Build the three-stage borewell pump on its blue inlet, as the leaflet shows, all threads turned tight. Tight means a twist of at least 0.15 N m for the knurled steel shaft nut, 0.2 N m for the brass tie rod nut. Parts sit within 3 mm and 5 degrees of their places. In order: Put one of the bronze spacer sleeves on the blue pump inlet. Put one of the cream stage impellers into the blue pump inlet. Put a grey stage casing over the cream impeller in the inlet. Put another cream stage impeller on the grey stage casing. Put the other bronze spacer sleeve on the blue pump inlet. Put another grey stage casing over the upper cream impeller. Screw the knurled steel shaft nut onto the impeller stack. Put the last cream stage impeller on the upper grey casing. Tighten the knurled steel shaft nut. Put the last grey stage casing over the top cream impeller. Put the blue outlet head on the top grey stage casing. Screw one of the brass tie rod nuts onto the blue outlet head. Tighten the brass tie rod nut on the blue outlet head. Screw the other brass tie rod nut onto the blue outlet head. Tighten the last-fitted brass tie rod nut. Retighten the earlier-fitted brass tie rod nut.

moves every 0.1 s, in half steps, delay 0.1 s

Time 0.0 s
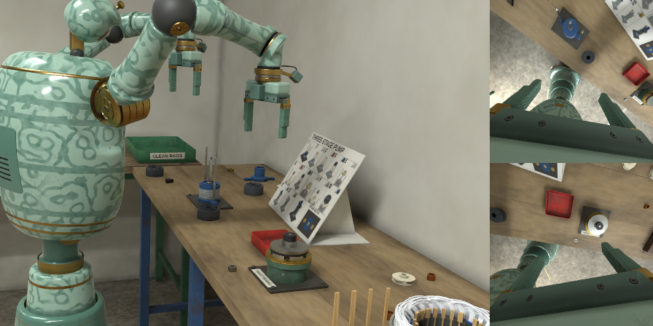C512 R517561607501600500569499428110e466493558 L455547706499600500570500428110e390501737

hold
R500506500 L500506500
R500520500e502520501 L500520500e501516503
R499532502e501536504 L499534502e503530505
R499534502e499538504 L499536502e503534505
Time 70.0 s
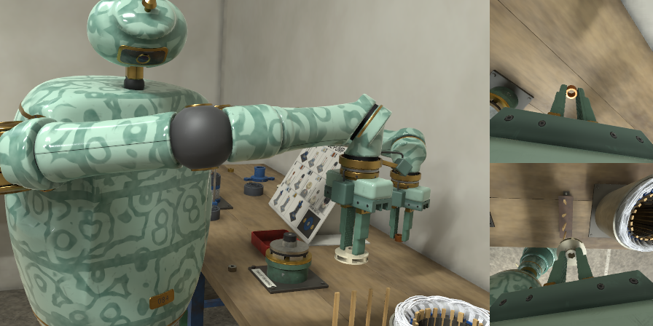C512 R554589481500600500557500418018e491538446 L596611574501600501580499440019e538557620

L416444453499482504500e487510508
L416444455499482502500
L416444455499482502500
L421448458499482504500
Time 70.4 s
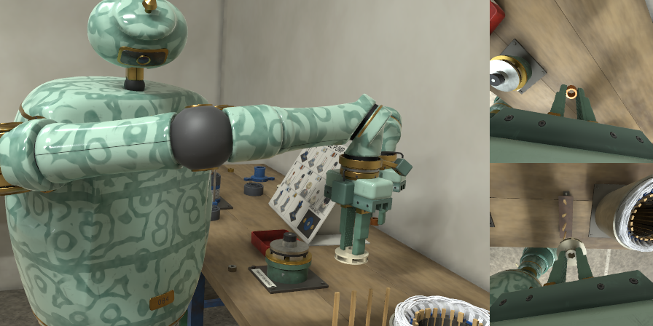C512 R554589481500600500557500418018e491539446 L578599564501600500588499452019e536558622

L441460469499488504500
L460474479501492503500
L478488489
L493496496
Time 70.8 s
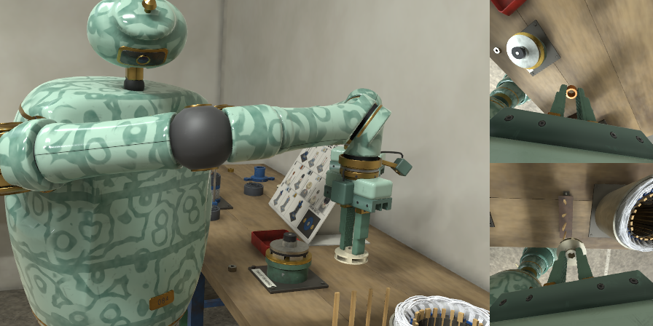C512 R554589481500600500557500418018e491539446 L567592558500600501592500460019e537557621

hold
hold
hold
B497502502
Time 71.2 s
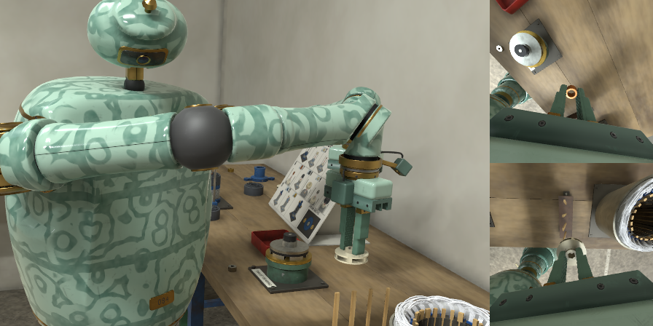C512 R554589481500600500557500418018e491539446 L566592558500600501591501460019e537557621

B491506506
B485511510
L496498505498500499500 B479515514
B474518518
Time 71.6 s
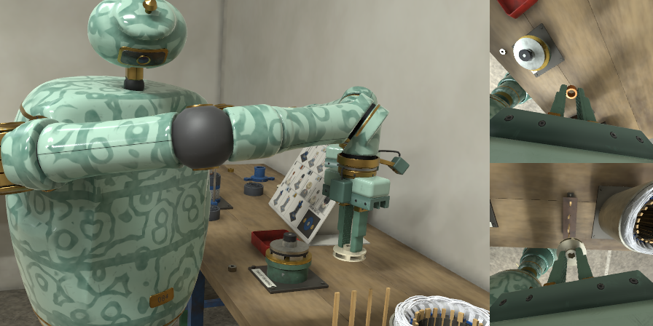C512 R553589491500600500559500419018e491539454 L563592568500600501593501462019e532557631

B470520521
B467522522
B465524523
B465524523
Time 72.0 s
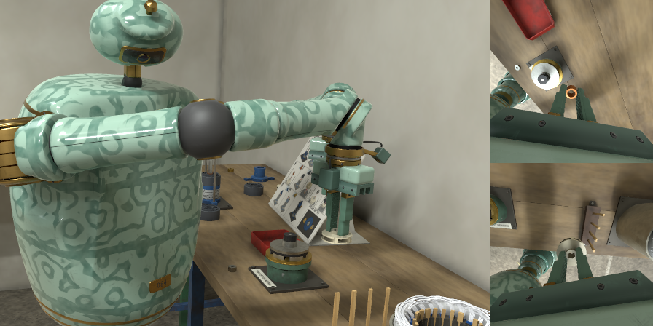C512 R549589514500600500564500424018e490539474 L555592593500600500595500468019e520557653

L499500502 B467523523
B469521521
B472519519
B477516516
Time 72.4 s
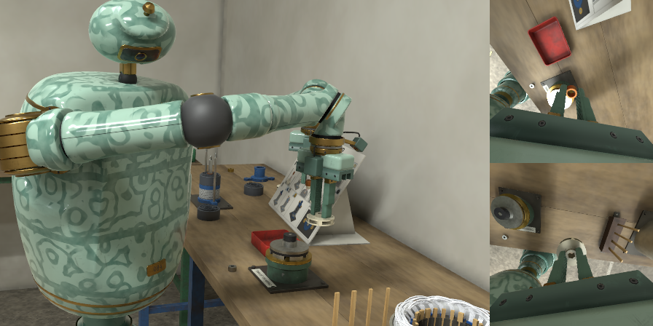C512 R545589535500600499569500427018e488539493 L546592614500600500597500474019e506557674

B483512512
B488508508
B494504504
B497503503
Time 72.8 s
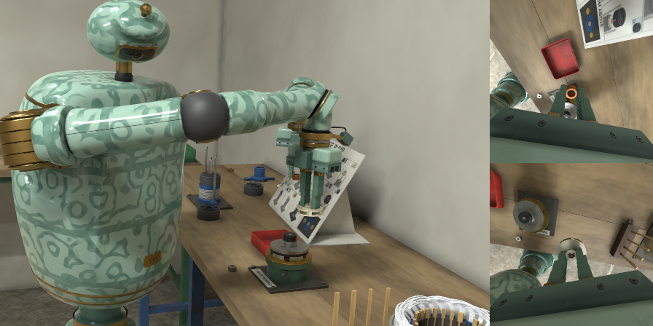C512 R542589547500600499571500430018e487539500 L540592625500600500597500477019e500557682

B495506505
B491511508
B486516512
B482521516
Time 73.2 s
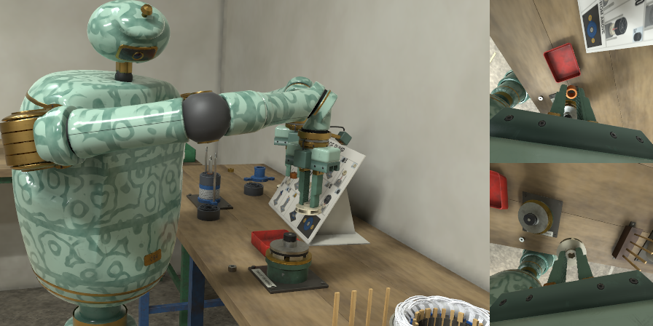C512 R542589552500600500572500431018e488539507 L538592631500600501598500479019e496557689

B479524518
B476526520
B474528522
B474529523
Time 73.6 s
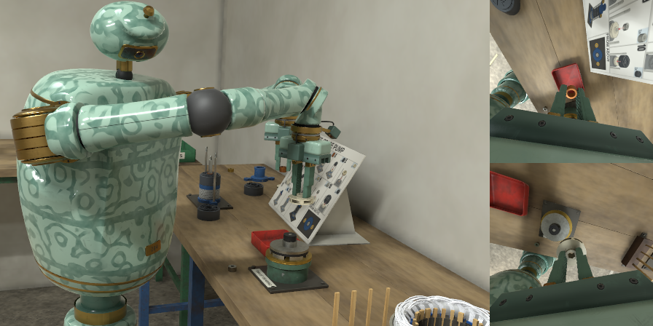C512 R539589573500600500576500435018e487539526 L531592652500600501599500485019e484557708

B474529523
B475529522
B477527520
B479524518
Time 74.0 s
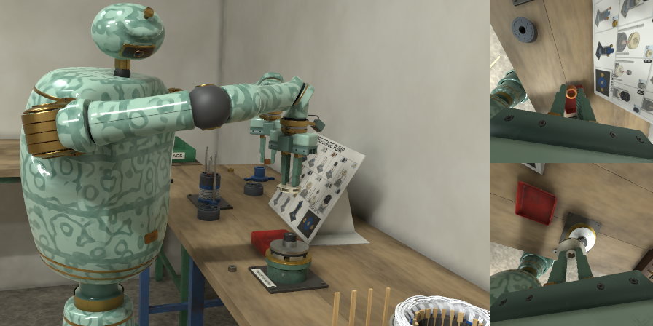C512 R534589598500600500581500441018e486539547 L521592675500600500600500491019e471557727

B482520516
B486516512
B490511509
B494506505
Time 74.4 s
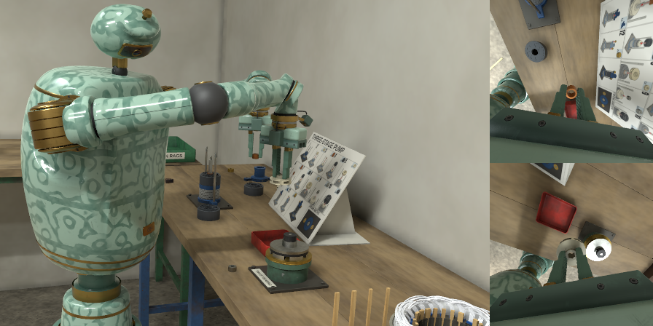C512 R529589613500600499583500444018e484539558 L513592690500600500600500496019e462557739

B497503502
B497505503
B494510507
B490516510
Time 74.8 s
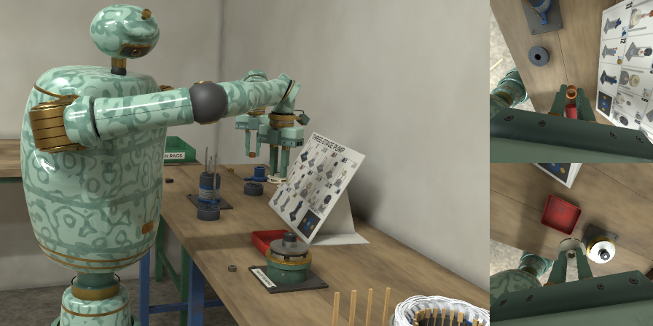C512 R529589616500600500584500445018e484539562 L511592693500600501600500497019e460557742

B487521514
B484525517
B482527519
B480530520
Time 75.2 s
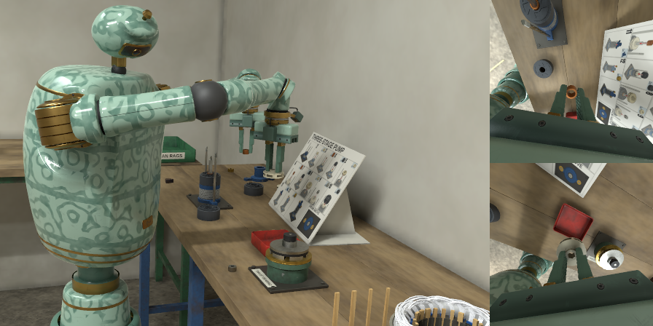C512 R525589633500600500586500449018e483539578 L504592709500600500600500501019e450557756

B479532521
B478533522
B479532522
B480530520
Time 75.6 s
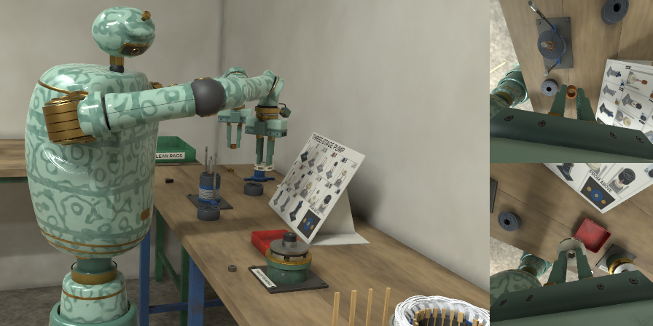C512 R517589660500600499590500456018e480539599 L491592734500600500600500509019e435557775

B482528519
B484525517
B487520514
B490515510
